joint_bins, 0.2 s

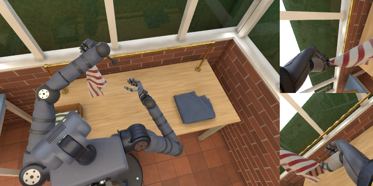R joints -24 40 22 135 45 -32 87, 472 -290 360, 61 77 -21, 78 -62 0, 40, tips 15 19 124, 21 75 125, 4 74 125, -12 75 121, -27 76 109. L joints 118 -18 -88 49 57 -101 17, 600 -85 587, 26 72 -64, -92 38 6, 0, tips 15 -43 124, 21 -53 126, 4 -48 126, -13 -47 122, -27 -49 109. Torso joints 811. Base. Camera -104 -151 1273, 46 -19 -87, -32 -95 3

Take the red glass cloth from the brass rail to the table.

128 128 128 128 128 128 128 108 128 128 128 128 128 128 128 128 128 128 128 128 128 128 128 128 128 128 128 128 128 128 0 128 128 128 128 128 128 128 128 128 128 128 128 128 128 128 128 128 128 128
